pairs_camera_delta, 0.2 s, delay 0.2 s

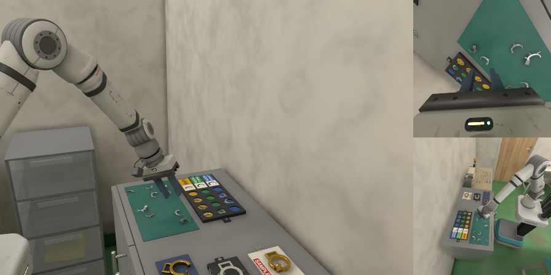R -108 174 1054, 39 84 37, -89 23 40, 34. Base. Camera 599, 2 -94 -34

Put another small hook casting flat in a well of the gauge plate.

position x=-31 y=+6 z=-8 rotation rx=-20.7 ry=-35.1 rz=-12.0
